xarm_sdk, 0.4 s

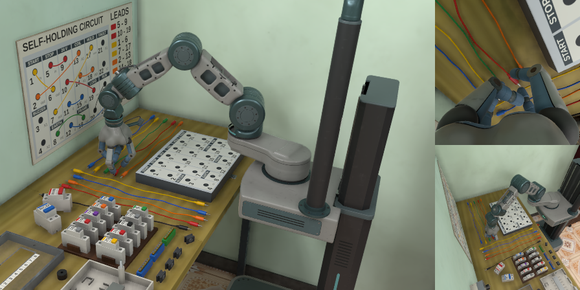R 643 54 0, 2 -10 -99, -19 98 -10, 0, tips 0 28 121, 20 0 157, 0 45 158, -20 0 157. Base. Camera -162 1314 870, 29 -83 -47, -93 -36 6
arm.set_servo_cartesian([642.9, 54.0, -0.1, -174.1, 0.1, -168.8])
arm.set_gripper_position(0)
arm.move_thumb(0.0, 28.0, 121.0)
arm.move_index(20.2, 0.0, 157.3)
arm.move_middle(0.0, 44.7, 157.9)
arm.move_ring(-20.4, 0.0, 156.9)
base.move(0.0, 0.0, 0.0)

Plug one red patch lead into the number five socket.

arm.set_servo_cartesian([643.3, 55.2, -17.6, -174.0, 0.1, -168.9])
arm.set_gripper_position(2)
arm.move_thumb(0.0, 28.4, 120.5)
arm.move_index(20.0, 0.0, 156.7)
arm.move_middle(0.0, 45.4, 158.1)
arm.move_ring(-20.3, 0.0, 156.8)
